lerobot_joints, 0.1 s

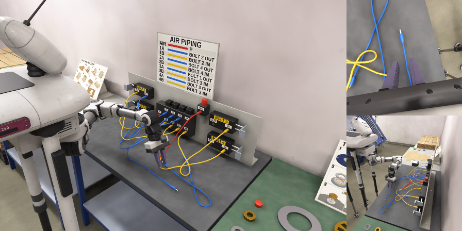R joints -45 86 82 133 -95 -76 7, 563 -209 955, -4 -39 -92, -100 7 1, 23. Torso joints 649. Base. Camera -150 -853 1705, 69 57 -46, 65 -76 4
{"j1.pos": -45.4, "j2.pos": 85.5, "j3.pos": 82.3, "j4.pos": 132.6, "j5.pos": -95.2, "j6.pos": -76.0, "j7.pos": 6.8, "grip.pos": 21, "t1.pos": 648.5, "forward.pos": 0.0, "left.pos": 0.0, "turn_left.pos": 0.0}

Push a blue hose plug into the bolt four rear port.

{"j1.pos": -38.0, "j2.pos": 84.4, "j3.pos": 84.6, "j4.pos": 129.8, "j5.pos": -91.1, "j6.pos": -73.3, "j7.pos": 3.9, "grip.pos": 21, "t1.pos": 650.6, "forward.pos": 0.0, "left.pos": 0.0, "turn_left.pos": 0.0}
